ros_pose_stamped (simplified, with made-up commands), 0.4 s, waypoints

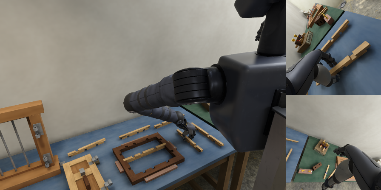R 461 -312 1485, 0 0 -100, 100 0 0, 96, tips 15 -12 123, 21 106 124, 4 106 125, -13 107 122, -28 104 102. L 475 58 910, 18 6 -98, -33 94 0, 30, tips 15 -24 125, 23 -69 126, 6 -70 126, -10 -40 66, -22 -39 59. Base. Camera -445 432 1653, 90 -10 -41, -13 -99 -4
right_pose: {position: {x: 0.4606, y: -0.3117, z: 1.4852}, orientation: {x: -0.707, y: -0.707, z: 0.000, w: 0.000}}
right_gripper: {position: 0.0960}
right_thumb: {thumb_x: 0.0149, thumb_y: -0.0121, thumb_z: 0.1231}
right_index: {index_x: 0.0211, index_y: 0.1057, index_z: 0.1242}
right_middle: {middle_x: 0.0039, middle_y: 0.1063, middle_z: 0.1253}
right_ring: {ring_x: -0.0125, ring_y: 0.1067, ring_z: 0.1216}
right_little: {little_x: -0.0281, little_y: 0.1044, little_z: 0.1022}
left_pose: {position: {x: 0.4749, y: 0.0577, z: 0.9097}, orientation: {x: -0.169, y: 0.981, z: 0.016, w: 0.096}}
left_gripper: {position: 0.0302}
left_thumb: {thumb_x: 0.0153, thumb_y: -0.0243, thumb_z: 0.1246}
left_index: {index_x: 0.0234, index_y: -0.0691, index_z: 0.1257}
left_middle: {middle_x: 0.0059, middle_y: -0.0700, middle_z: 0.1258}
left_ring: {ring_x: -0.0096, ring_y: -0.0400, ring_z: 0.0659}
left_little: {little_x: -0.0217, little_y: -0.0391, little_z: 0.0592}
base: {forward: 0.0000, left: 0.0000, turn_left: 0.000}

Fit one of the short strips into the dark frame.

right_pose: {position: {x: 0.4604, y: -0.3114, z: 1.4852}, orientation: {x: -0.707, y: -0.707, z: 0.000, w: 0.000}}
right_thumb: {thumb_x: 0.0149, thumb_y: -0.0120, thumb_z: 0.1231}
left_pose: {position: {x: 0.4748, y: 0.0576, z: 0.9100}, orientation: {x: -0.169, y: 0.981, z: 0.016, w: 0.096}}
left_gripper: {position: 0.0173}
left_thumb: {thumb_x: 0.0153, thumb_y: -0.0303, thumb_z: 0.1246}
left_index: {index_x: 0.0234, index_y: -0.0631, index_z: 0.1257}
left_middle: {middle_x: 0.0058, middle_y: -0.0640, middle_z: 0.1258}
left_ring: {ring_x: -0.0097, ring_y: -0.0399, ring_z: 0.0658}
left_little: {little_x: -0.0216, little_y: -0.0391, little_z: 0.0592}
base: {forward: 0.0002, left: 0.0000, turn_left: 0.001}
